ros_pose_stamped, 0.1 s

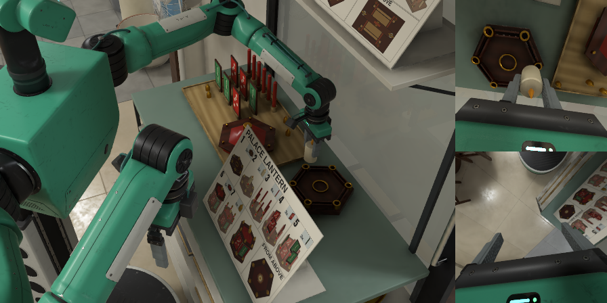R 456 -208 1309, 0 0 -100, 0 100 0, 110. L 609 432 977, -1 0 -100, -64 77 0, 38. Base. Camera 733 -708 2064, -23 68 -70, 95 31 -2
right_pose: {position: {x: 0.4560, y: -0.2076, z: 1.3090}, orientation: {x: 0.000, y: -1.000, z: 0.001, w: 0.001}}
right_gripper: {position: 0.1100}
left_pose: {position: {x: 0.6088, y: 0.4315, z: 0.9772}, orientation: {x: 0.343, y: -0.939, z: -0.001, w: 0.004}}
left_gripper: {position: 0.0383}
base: {forward: 0.0000, left: 0.0000, turn_left: 0.000}

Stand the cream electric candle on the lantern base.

right_pose: {position: {x: 0.4557, y: -0.2080, z: 1.3084}, orientation: {x: 0.000, y: -1.000, z: 0.000, w: 0.000}}
left_pose: {position: {x: 0.6409, y: 0.4006, z: 0.9612}, orientation: {x: 0.342, y: -0.940, z: 0.000, w: 0.001}}
left_gripper: {position: 0.0284}
base: {forward: 0.0001, left: -0.0001, turn_left: 0.000}
